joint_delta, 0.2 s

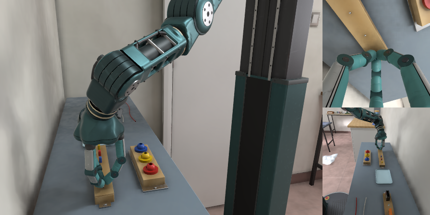R joints -26 42 31 -40 -82 -73, 548 149 46, 0 0 -100, -30 95 0, 1, tips 0 -8 152, 7 4 152, -9 5 152. Torso joints 832. Camera 669 640 347, -45 -85 -28, -88 47 1

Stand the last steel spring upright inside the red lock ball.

R496435683506406428499t500505498i495497497m507496496
